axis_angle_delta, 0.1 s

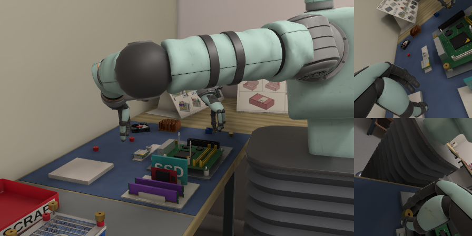R 316 -248 59, 0 0 -100, -65 76 0, 11, tips 12 26 105, 21 48 105, 6 51 106. L 496 99 130, 0 0 -100, -35 94 0, 28, tips 13 -19 105, 20 -60 106, 6 -59 105. Base. Camera 82 979 449, 28 -92 -27, -96 -29 0

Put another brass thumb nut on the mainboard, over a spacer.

right position: -1.7 5.1 0.8; rotation: 0.04 0.02 1.00 14.3; gripper: 0.0; thumb: 0.1 0.5 -0.1; index: -0.1 -0.3 -0.1; middle: 0.0 -0.3 -0.1
left position: 0.0 0.0 0.0; gripper: 2.8; thumb: 0.0 0.1 0.0; index: 0.0 0.0 0.0; middle: 0.0 0.0 0.0
base: 0.0 0.0 0.0
